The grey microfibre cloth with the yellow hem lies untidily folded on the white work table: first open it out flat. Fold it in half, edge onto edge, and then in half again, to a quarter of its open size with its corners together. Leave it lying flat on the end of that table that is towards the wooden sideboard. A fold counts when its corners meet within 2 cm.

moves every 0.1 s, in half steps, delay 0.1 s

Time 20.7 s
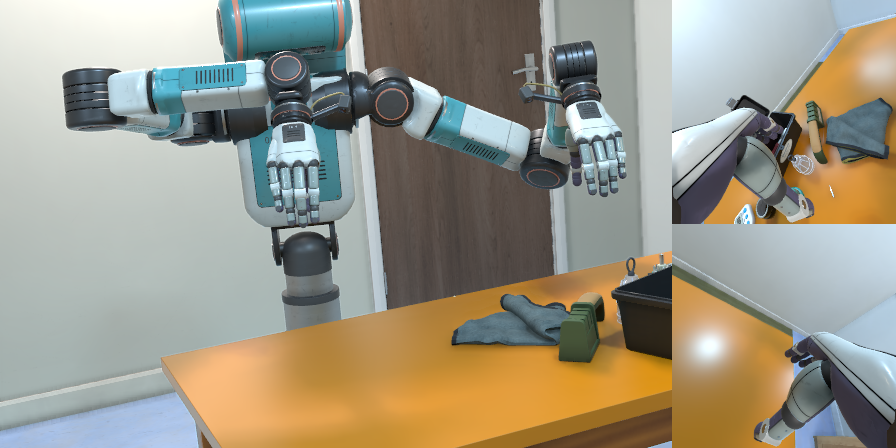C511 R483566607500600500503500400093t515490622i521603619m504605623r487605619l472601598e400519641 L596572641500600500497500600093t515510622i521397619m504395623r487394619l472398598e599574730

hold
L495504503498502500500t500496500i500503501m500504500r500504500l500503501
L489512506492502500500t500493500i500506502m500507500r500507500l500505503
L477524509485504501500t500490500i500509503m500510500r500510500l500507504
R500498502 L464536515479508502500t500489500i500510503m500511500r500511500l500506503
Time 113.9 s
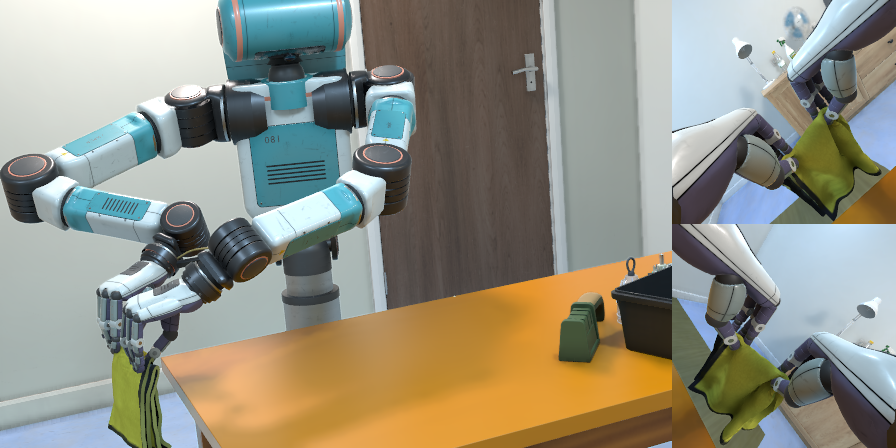C511 R406611603480594474435467432000t520545621i522563623m504552625r487548620l472550606e359556669 L417611584467594497592533520000t519462622i522445621m505450624r488452620l472450606e512563644

hold
hold
hold
hold
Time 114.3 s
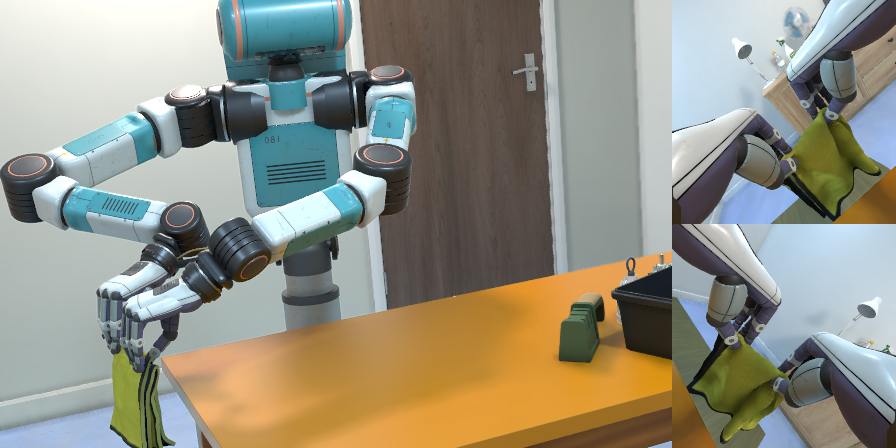C511 R406611603480594474435467432000t520545621i522563623m504552625r487548620l472550606e359555668 L417611584467594497592533520000t519462622i522445621m505450624r488452620l472450606e512563644

hold
hold
hold
hold
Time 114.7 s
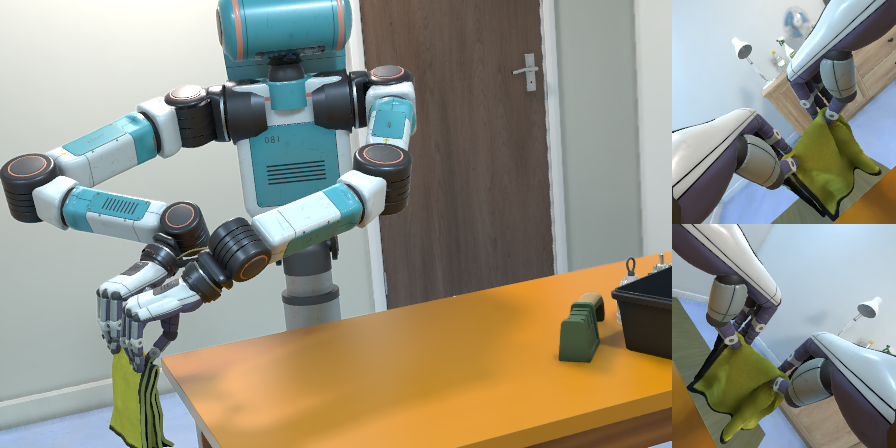C511 R406611603480594474435467432000t520545621i522563623m504552625r487548620l472550606e359555668 L417611584467594497592533520000t519462622i522445621m505450624r488452620l472450606e512563644

hold
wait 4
R502500502 L502498500
R507504504500498502500e506494491 L508502502500500502500
R517508506501494504500e512488482 L516508503499500504500
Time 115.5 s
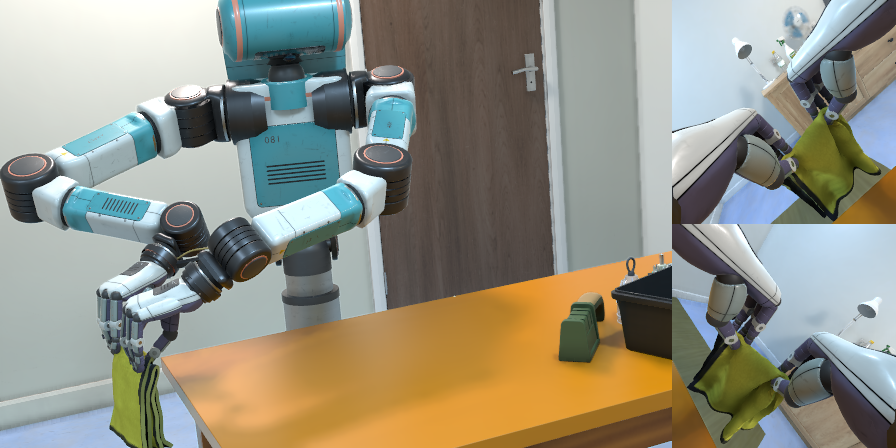C511 R406611603480594474435467432000t520545621i522563623m504552625r487548620l472550606e359556669 L417611584467594497592533520000t519462622i522445621m505450624r488452620l472450606e512563644

R529514506500490508500e521480470 L529516508497500505500
R539520511500486510500e531476460 L540522513496500507500
R546518512502486511500e540482456 L548520513496500509500
R552514514500490510500e547492455 L552516514496500509500
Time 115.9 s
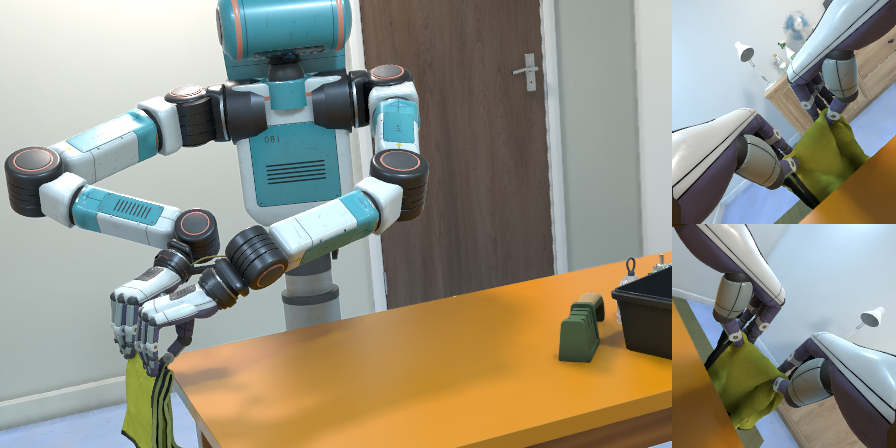C511 R411614605477593472441464428000t520545621i522563623m504552625r487548620l472550606e364552662 L421614585464593495591536519000t519462622i522444621m505449624r488452620l472450606e521567645

R554508514498496508500e556492451 L556508514496500507500
R558504515499498506500e565486449 L558504515497500505500
R559502513497498505500e571480448 L559502513497500505500
R559500513497500505500e576480451 L558500515497500505500
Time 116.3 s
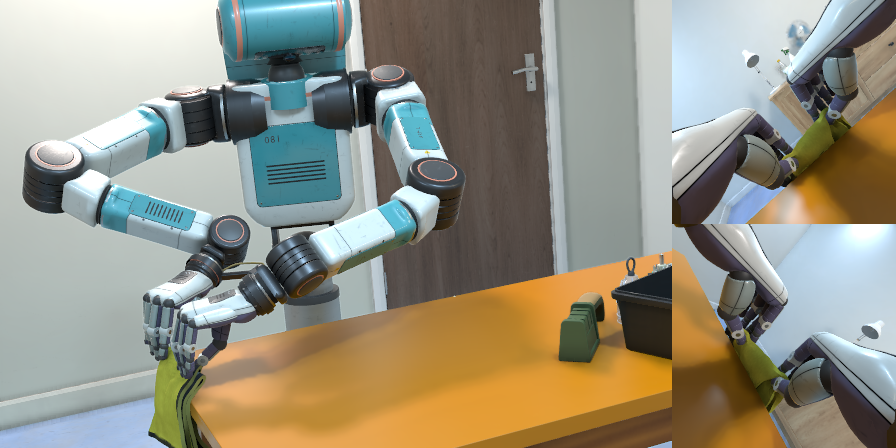C511 R424617608472591470448460424000t520545621i522563623m504552625r487548620l472550606e376549652 L435617588458591492589542518000t519461622i522444621m505449624r488452620l472450606e535572648

R559500513497500505500e581482456 L560502515497500505500
R558500515497500505500e587480460 L561500513496500507500
R558502515498500508500e588480464 L558502515499500506500
R559502513498498508500e590482471 L558502515499500506500
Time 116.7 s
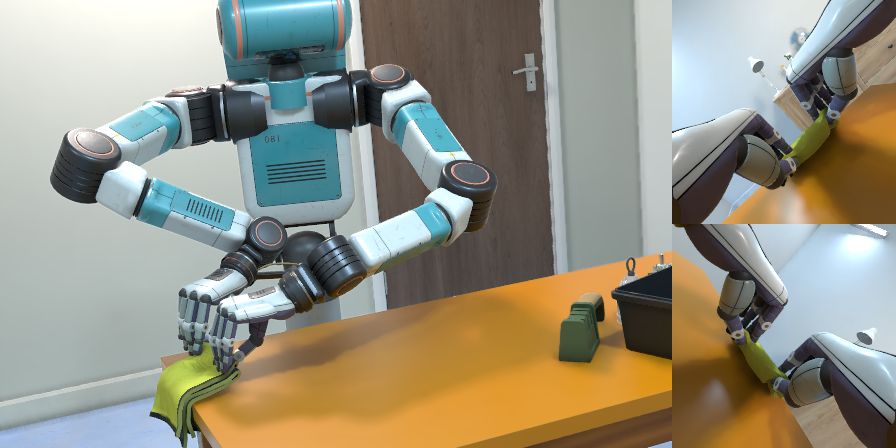C511 R435617610469590468450456425000t521545621i522563623m504552625r487548620l472550606e394544642 L446617591455589489587546517000t519461622i522444621m505449624r488452620l472450606e549575653

R561500513494498507500e595482476 L561502513496498509500
R561502513494500509500e604484482 L563502514494498511500
R563504510491500512500e617482489 L565504512491498512500
R565504510488498516500e631482498 L567506511490496516500
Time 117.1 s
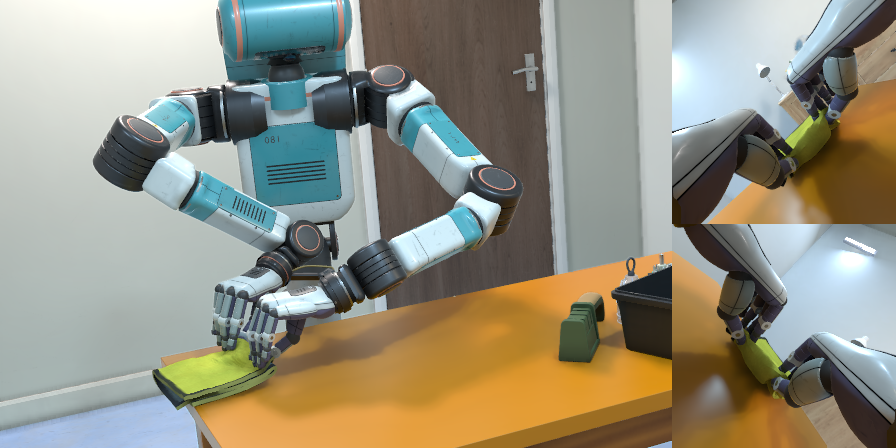C511 R448618613464586464454451426000t521546621i522563623m504552625r487548620l472550606e415541636 L460618594450585486584552517000t519461622i522444621m505449624r488452620l472450606e560580661

R565504510486498517500e637486510 L569506511489494520500
R565504510486498519500e629492520 L569506511487494520500
R563504510486498517500e618500530 L565506512487496520500
R559504509488498516500e603506535 L559506511490496518500
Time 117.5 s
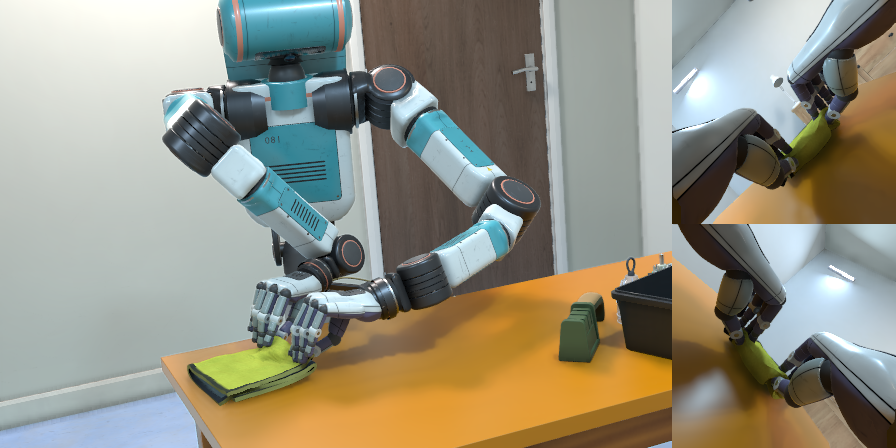C511 R464619615453576455463437432000t521546621i522564623m504552625r487548620l472550606e445538638 L476619596439575476575565515000t519461622i522444622m505449624r488452620l472450606e568588674

R544504506491498512500e572508528 L545506508493496513500
R526502504494498507500t501535476e545508520 L528504504494498509500
R512500503497500503500e522504511 L512500501
hold
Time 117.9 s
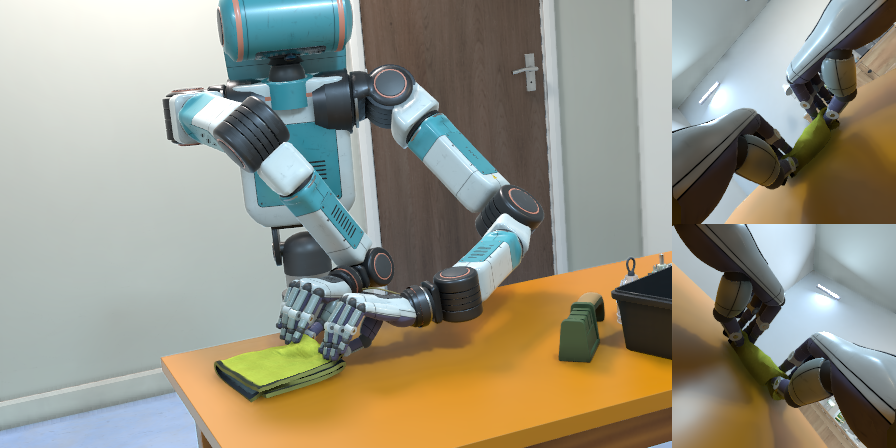C511 R474619616447568449470429436000t521546621i522564623m504552625r487548620l472550606e461539644 L486620597432567470567573512000t519460622i522443622m505448624r488452620l472450606e570593683

hold
hold
R500500500
hold
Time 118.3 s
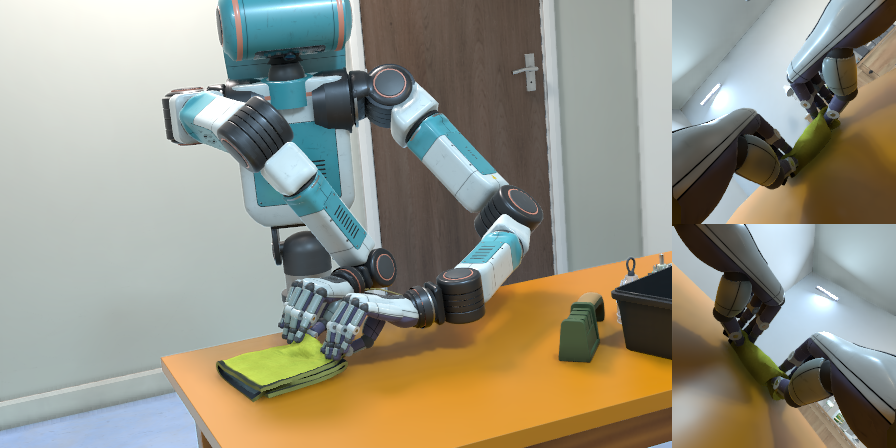C511 R474619616447568449470429436000t521546621i522564623m504552625r487548620l472550606e462539645 L487619597432567470567574512000t519460622i522443622m505448624r488452620l472450606e570593683

L498500502
hold
L498498502
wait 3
Rt500531479i498474491m502486492r500501500l500501500 Lt501466479i498524489m500512493r499498500l500499501
Rt497513492i499486496m500500498r500509501l499508501 Lt499483491i499511496m499500497r499490501l499491502
Rt494489500i498499499m501511498r500517500l499515502 Lt496504499i499495501m499489499r500485500l499485502
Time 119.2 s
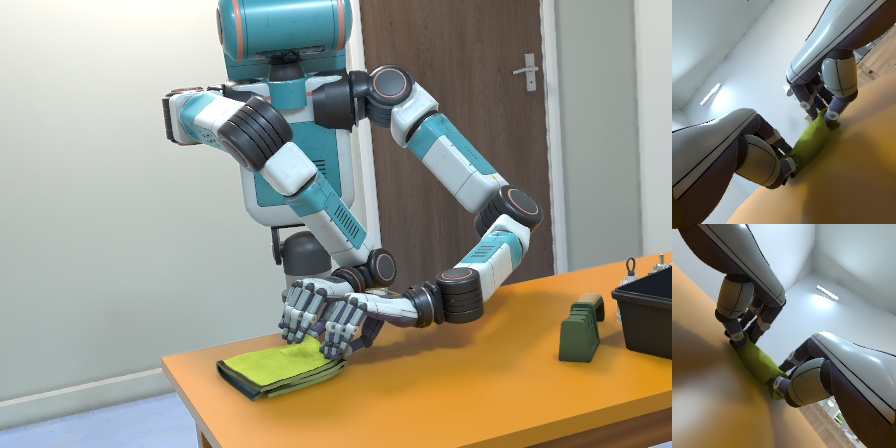C511 R474620616447568449470429436000t521546621i523564623m503552625r487548620l472551606e462539645 L486619598432567470567574512000t519460621i522443622m505448624r488452620l472450606e570593683

Rt493481501i497504500m501515500r500518500l500516501 Lt496513501i500490501m499485499r500484500l500484501
Rt493479502i498504500m502514500r501512499l501511500 Lt495515501i499489501m500485499r501490499l501491500
Rt495482501m502512498r500506499l502504500 Lt497513501r500493499l502496500
Rt499494500m501505499l501504500 Lt499504500i500497500m500497500l500496500
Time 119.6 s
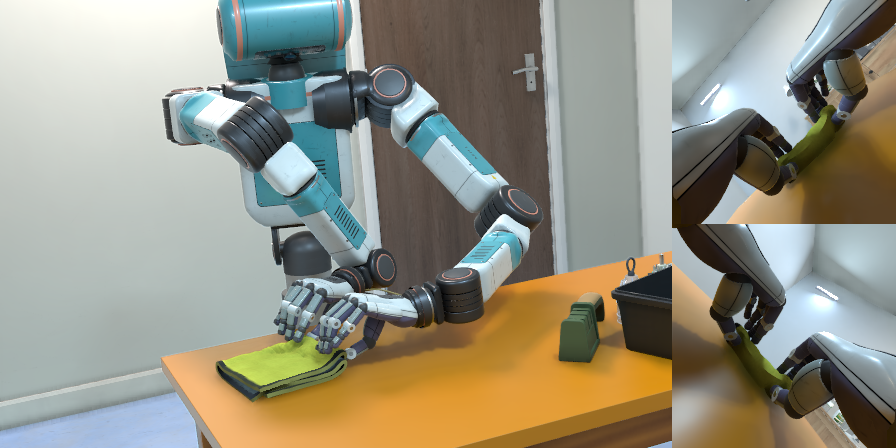C511 R474619616447568449470429437019t516531622i521567623m503564624r487566620l471567608e462539645 L487619598432567470567574512020t516470622i521434623m504434623r487435620l472434608e570593683

Rt500501500m500501499r500501500 Lm500501500l500496500
R500498502 Lt500498500i500501500
Rl500502500 Li500501500m500501500l500498500
Ri501499500 L502498502t500499500
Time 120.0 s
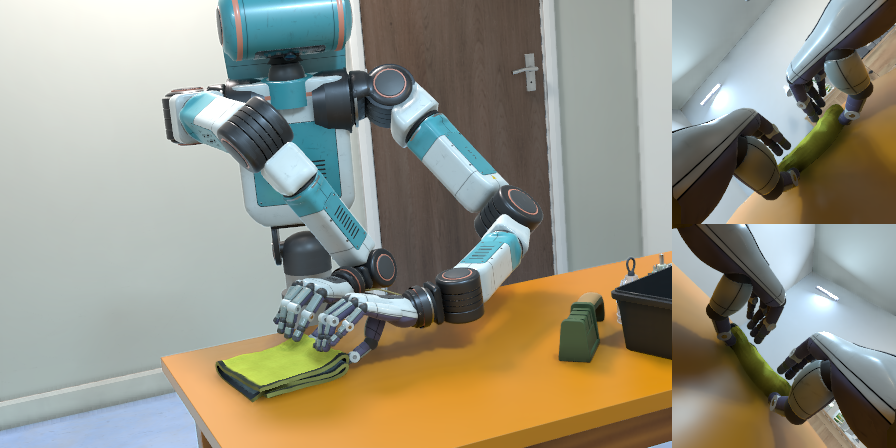C511 R474619616447568449470429436028t515526622i520569623m504569622r487569619l472570608e462539645 L487619598432567470567574512028t515474622i521431623m504432623r487432619l472430608e570593683

R500498502
R501498504 L504498501
R503498505 L505498503
R506496510e509494504 L511496506
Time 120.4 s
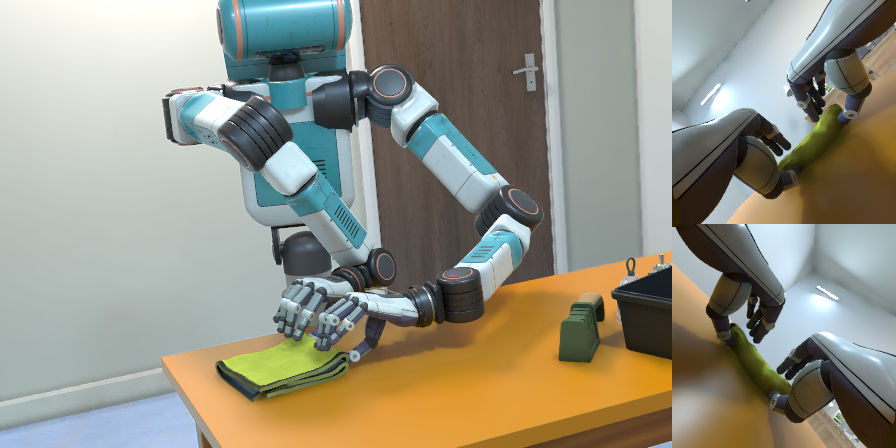C511 R474619617447567449470429437026t515527622i521568623m504568622r488569619l472571608e462539645 L487619598432566470567574512026t515473622i521432623m504432623r487432619l472429608e570593684

R506492518e517488508 L519494508
R505486522503498497500 L522488511502498498500
R504478521506498489500 L520478511505496495500
R497468516510498482500e461464481 L515468507510494492500
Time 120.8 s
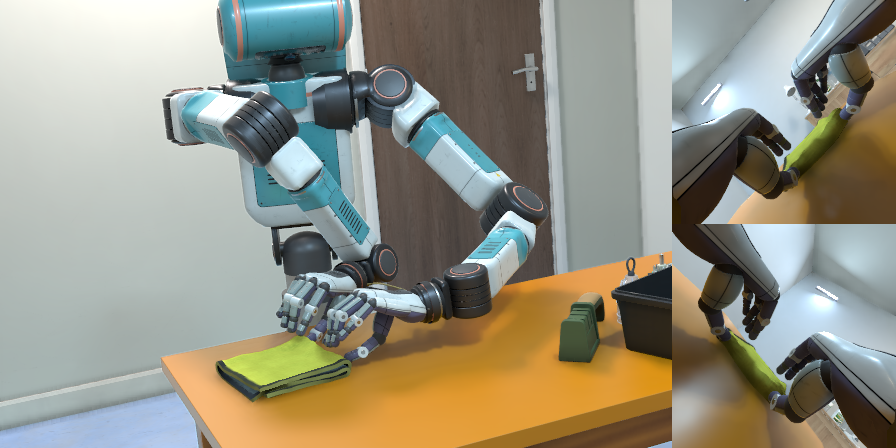C511 R476618620448569449470430436026t515527622i521568623m504568622r488569619l472571608e464537645 L491618599432567470567573513026t515473622i521432623m504432623r487432619l472429608e574592686

R488458508513496476500e431454470 L509458504513492488500
R483452502516494473500e409452468 L505452503515492487500
R482450500519494471500e396458471 L503450503516490485500
R475454494518492473500e384462477 L510452502515488487500
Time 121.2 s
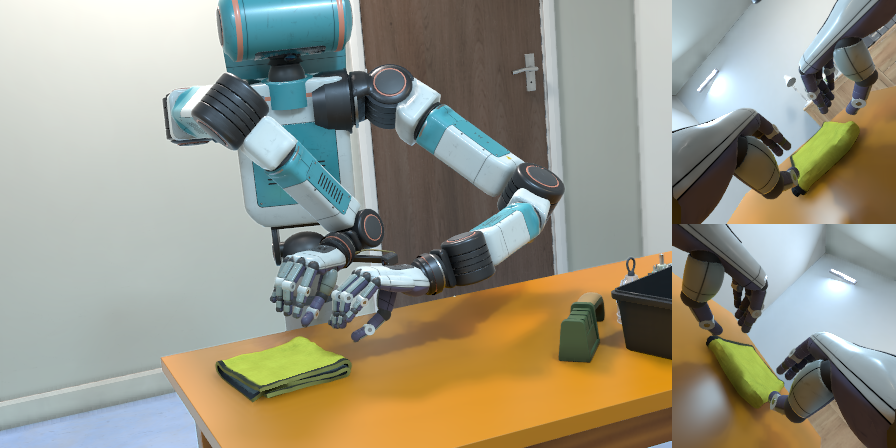C511 R474610622463581455461442428026t515527622i521568623m504568622r488569619l472571608e451527640 L493610601440575473572566523026t515473622i521432623m504432623r487432619l472429608e582582685

R461462483517488477500e386460489 L516458501513488488500
R446472468518482485500e384446499 L524464501511490488500
R430482454518476492500e365458509 L534470501509490488500e515472497
R420488445519474496500e348472522 L541478501509488488500e529450506
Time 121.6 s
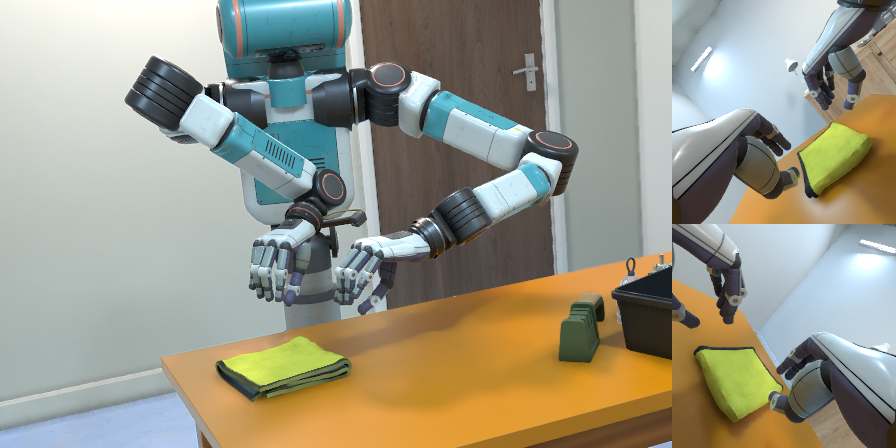C511 R467601619481592465461460417026t515527622i521568623m504568622r488569619l472571608e425517637 L497600601450583476575556536026t515473622i521432623m504432623r487432619l472429608e589567682

R414484442517472498500e352466539 L541476501508488490500e529434506
R414486444515470497500e353478552 L543476501508488490500e522450511
R416488443517472498500e349510563 L543478501506488489500
R415490440517472498500e355536573 L543478499506488489500
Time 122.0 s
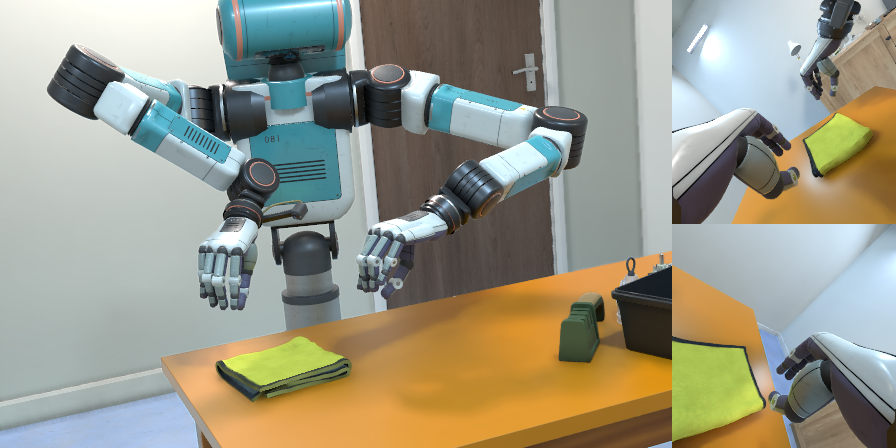C511 R449599606490596474479473406026t515527622i521568623m504568622r488569619l472572608e392511645 L507596601460589477576546546026t515473622i521432623m504432623r487432619l472429608e595557684

R415488440517470498500e377542575 L541478501509488488500
R414488442517470498500e400544572 L541478501509488488500
R414490442517472498500e429532560 L543476499506488489500e505480505
R414492442517472498500e453522545 L541480501506490489500e512480513
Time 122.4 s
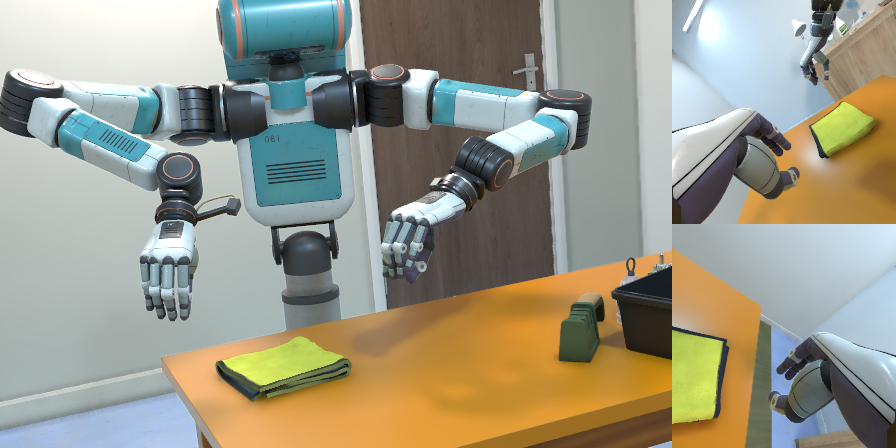C511 R430596593496599486500486401026t515527622i521568623m504568622r488569619l472571608e365519661 L517591601470593479575537556026t515473622i521432623m504432623r487432619l472429608e598549688

R422490444515472497500e475510529 L541482501506490489500
R437486453511476496500 L533480501506490491500
R454490467509484498500 L522488501504494493500
R475496482504490501500 L513496499503496497500
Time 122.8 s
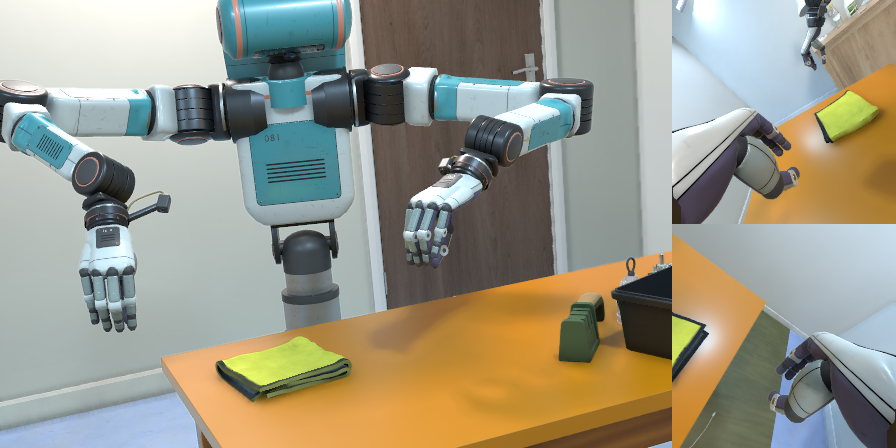C511 R415595583500600497518497402026t515527622i521568623m504568622r488569619l472572608e358521668 L525587601478596481573529562026t515473622i521432623m504432623r487432619l472429608e600544690

R491498494 L506496499
hold
R502500500500500500500
R502500500
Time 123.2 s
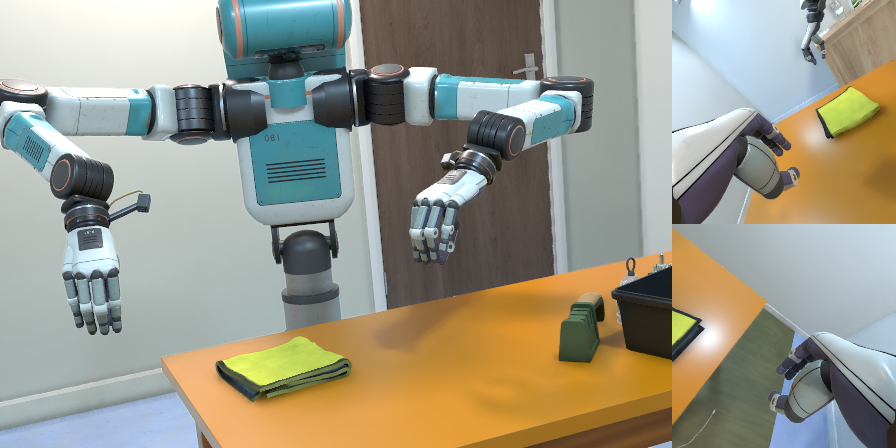C511 R410594580500600499524499403026t515527622i521568623m504568622r488569619l472572608e358521668 L527586601481597483572526565026t515473622i521432623m504432623r487432619l472429608e601544691

hold
R507500506500502500500 L496502501500502500500
R518504512500508500500 L490506500500504498500
R538510523498516500500 L482514500502508498500
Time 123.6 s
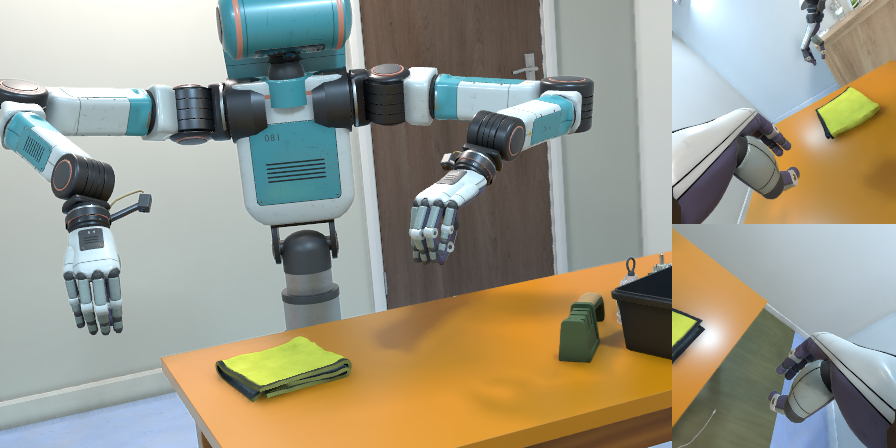C511 R410594580500600499524499403026t515527622i521568623m504568622r488569619l472572608e358521668 L527587601480597483572526564026t515473622i521432623m504432623r487432619l472429608e601544691

R558514535497524497500 L471520500505512497500
R572518545497528497500 L463526500507514497500
R579522548497532497500 L459530501507516497500
R583522549497534497500e540510456 L459530501505516497500
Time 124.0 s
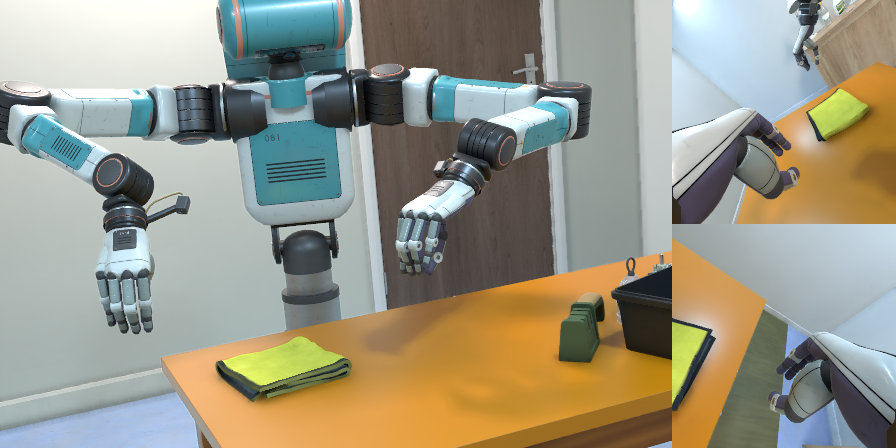C511 R422597587501600498507497400026t515527622i521568623m504568622r488569619l472572608e361523665 L521591601481597488578523559026t515473622i521432623m504432623r487432619l472429608e598546685

R583522549497534497500e550508450 L459530501505516495500
R583520549497532495500e563512446 L457528501507516495500
R583518549497532495500 L457526501507516497500
R581522551497534497500 L459530501507516497500
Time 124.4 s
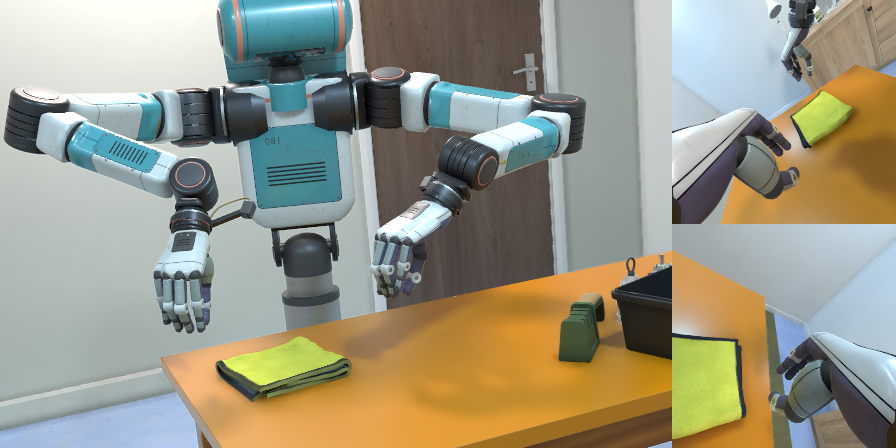C511 R441602597503600494482495402026t515527622i521568623m504568622r488569619l472572608e372525654 L512598601483598495585517550026t515473622i521432623m504432623r487432619l472429608e592550677

R583526551497534497500 L459534499507516497500
R583522549497532497500 L459530499505516497500
R581522551497532497500 L458528503505516495500
R581522549497534497500 L459528501505514495500
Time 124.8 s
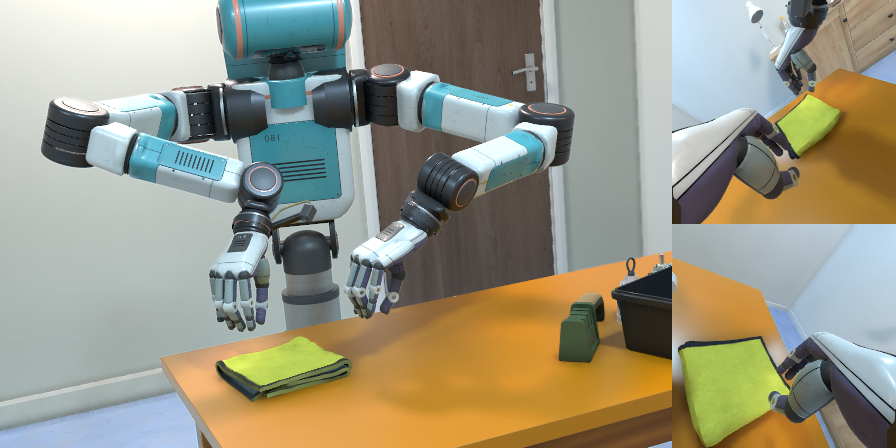C511 R459607609503599490458493410026t515527622i521568623m504568622r488569619l472572608e392532642 L502605602485599502591513539026t515473622i521432623m504432623r487432619l472429608e585554669

R579522548497532497500e610526473 L459530499505514497500
R567522541497526497500e602508482 L465530500505514497500
R549524529498520498500e574512492 L475528501504510499500
R529524517498512498500 L484526500
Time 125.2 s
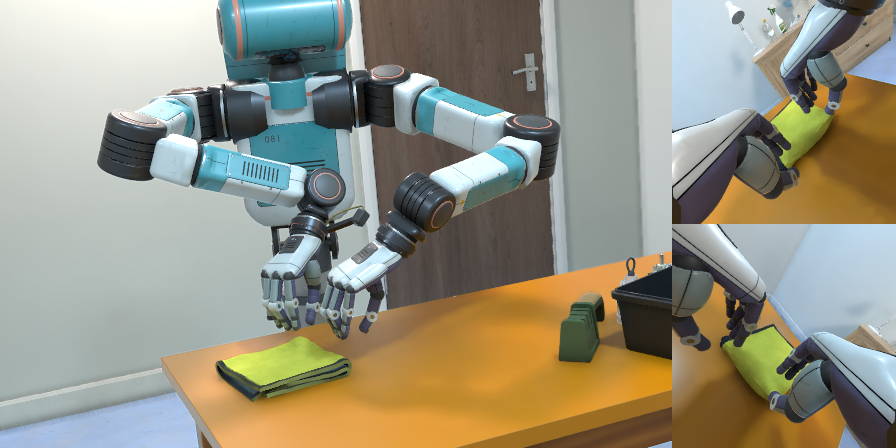C511 R475612618503599487439491421026t515527622i521568623m504568622r488569619l472572608e415538636 L495611602488599507595510530026t515473622i521432623m504432623r487432619l472429608e577558663

R510526508 L494526501500502500500
R503526503 L502526502
R503520503500500502500 L505520503
R507512506499500504500 L507512504498500502500
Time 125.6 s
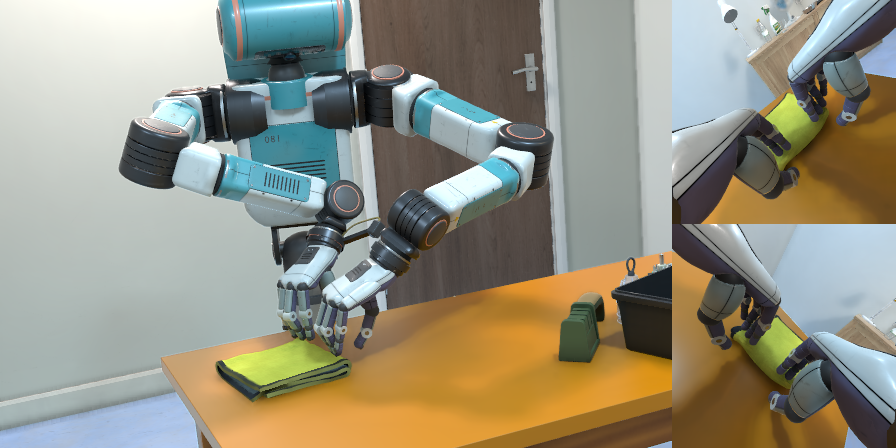C511 R480618621503599486433491426026t515527622i521568623m504568622r488569619l472572608e422542636 L492617602489599509596509527026t515473622i521432623m504432623r487432619l472429608e574562662

R509506506497500503500 L511506506497500503500e514500511
R511504506497500503500 L510504508497500505500e516498512
R510504508497500503500 L509504506497500505500e513502513
R508504508497500503500 L509506506497500503500e510506512
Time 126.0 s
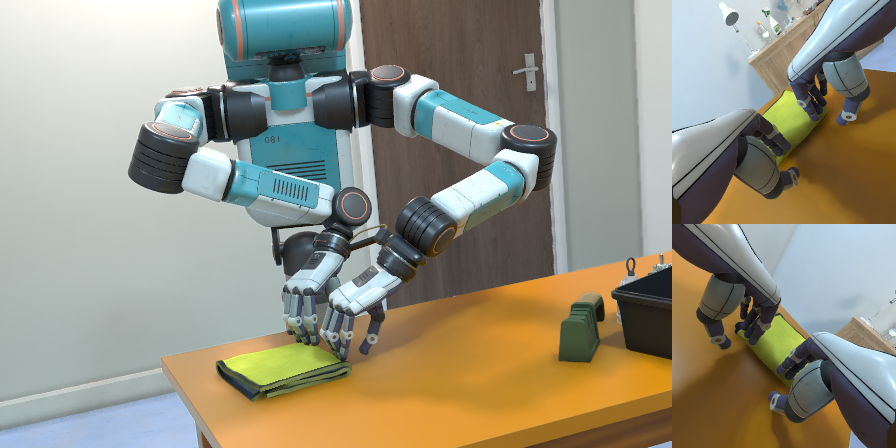C511 R482620622500599484433489426026t515527622i521568623m504568622r488569619l472572608e426544636 L494620603487599507596511527026t515473622i521432623m504432623r487432619l472429608e576562664

R509506506497500503500 L509504506
R507506504 L509504506500500502500
R505504503500500502500 L505504505499500504500
R503500503 L503502503
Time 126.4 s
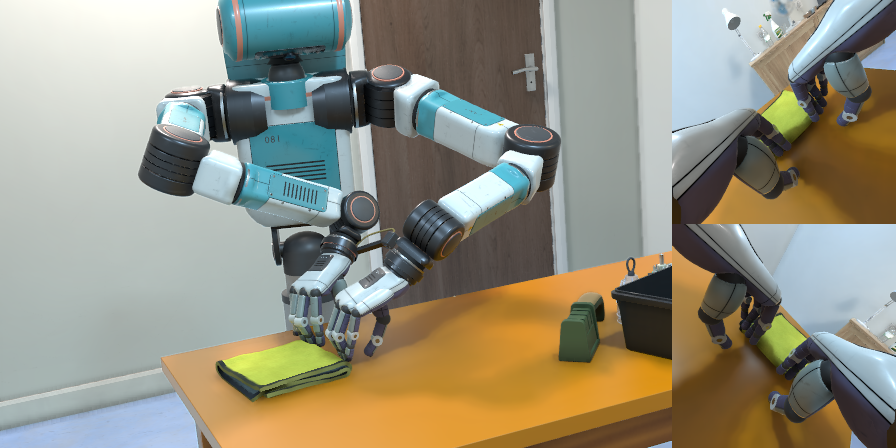C511 R484622623498598483434485427026t515527622i521568623m504568622r488569619l472572608e429546636 L496622604484599506595514526026t515473622i521432623m504432623r487432619l472429608e578563666

hold
L500498500
hold
hold
R500486502t500496500i500504500m500504501r500504500l500503500 L502484502
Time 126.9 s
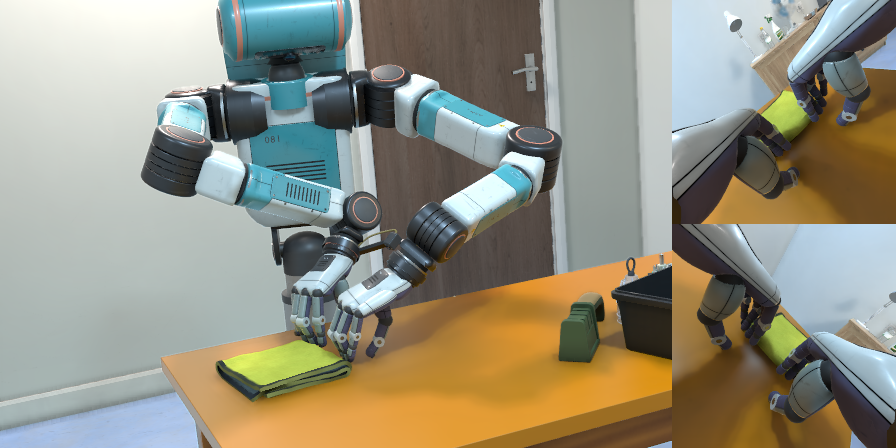C511 R484622623497598483434485427026t515527622i521568623m504568622r488569619l472572608e430546636 L496622605483598505595515526026t515473622i521432623m504432623r487432619l472429608e579564667

R500472500500498500500t500493500i500508500m500507501r500507500l500506499 L504470501
R495462495502492502500t500490500i500511500m500510500r500510500l500509499 L509460498
R485460486502484502500t500489500i500511500m500511500r500511500l500509498 L511458496
R473472474503476505500t500488500i500511500m500511500r500511500l500510498 L515468489500500498500
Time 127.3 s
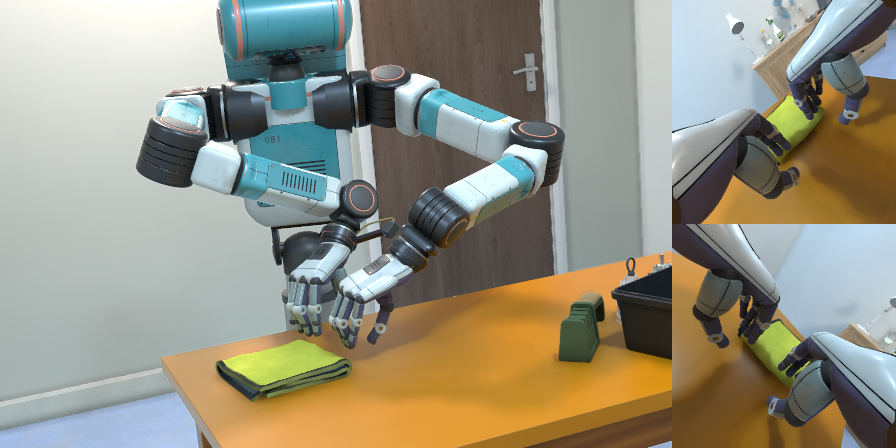C511 R484616623497599483437485424042t515519622i521577623m504576623r488577620l472578607e429542636 L498615604483598505595515526026t515473622i521432623m504432623r487432619l472429608e580561667

R463488465505470505500t500488500i500511500m500511500r500512500l500510497 L518482483
R460496460507466506500t500489500i500511499m500511500r500511500l500510497 L520490482500500498500
R458498460507464508500 L520492482
R457498462505464507500 L520492482500500498500
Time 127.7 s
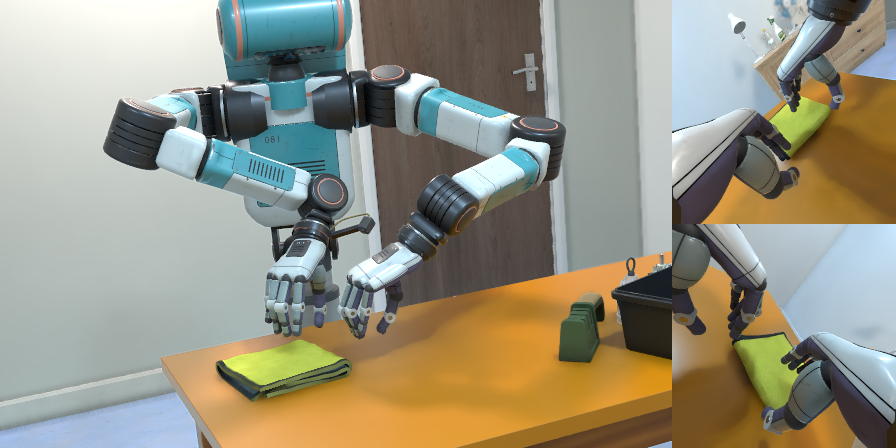C511 R476613615496599486458486410069t514505622i522590623m504590623r488591620l472590604e417534636 L502611601484599506595514526026t515473622i521432623m504432623r487432619l472429608e581559666

R458498460505464505500 L521492480
R456498460507464506500 L521490480498498498500
R456498460507464506500 L520490482499498496500
R458498460505466505500 L520492482
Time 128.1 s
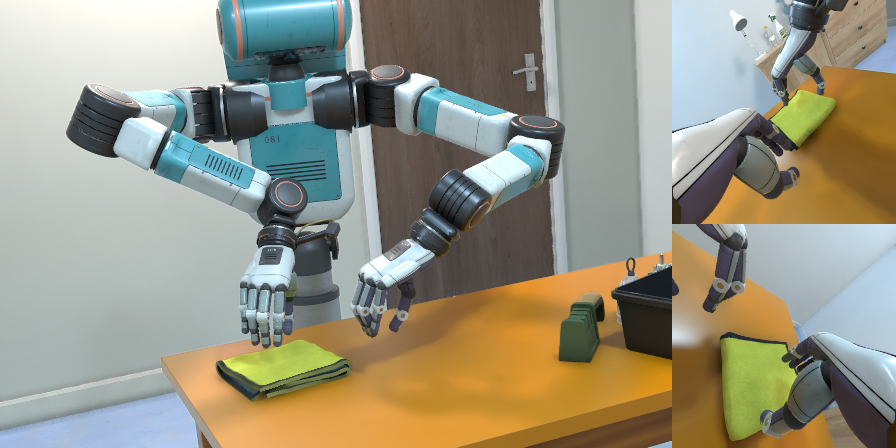C511 R466613606495599490485489402074t515503622i522592622m504592623r488593620l472592603e402527639 L507610596486599505595512527026t515473622i521432623m504432623r487432619l472429608e580558665

R458498460505466505500 L520494482
R458498460505464505500e443490524 L521492480500500498500
R458498460505464505500e441504526 L521492480
R458500460507464508500e441522526 L520492482500500498500
